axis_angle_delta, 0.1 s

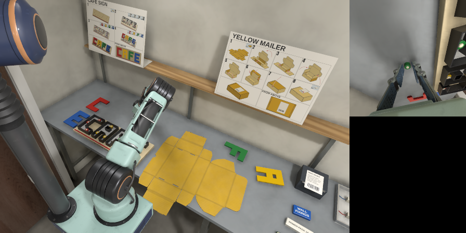R 566 375 805, -1 42 -91, -100 0 0, 29. Base. Camera -203 -332 1760, 66 36 -66, 52 -85 5

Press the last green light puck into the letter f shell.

position: 0.1 0.0 0.0; rotation: -0.99 0.10 0.00 1.1; gripper: 3.4
base: 0.0 0.0 0.0
